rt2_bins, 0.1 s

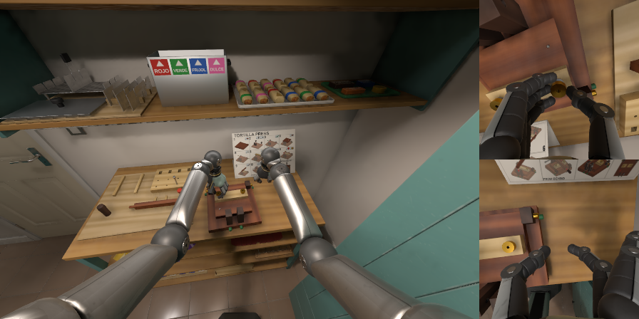R 700 -133 173, 30 -4 -95, 14 -99 8, 27, tips 0 -23 145, 23 101 130, 0 22 147, -23 101 131. L 661 112 122, -1 -1 -100, 23 97 -1, 22, tips 0 20 145, 23 -13 146, 0 -20 148, -23 -13 146. Base. Head 0 41. Camera 141 0 811, 75 0 -66, 0 -100 0

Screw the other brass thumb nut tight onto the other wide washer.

0 128 128 128 128 128 128 200 128 128 128 128 128 128 128 128 128 128 128 128 128 128 127 128 128 128 240 128 127 128 128 128 128 128 128 128 128 128 128 128 128 128 128 128
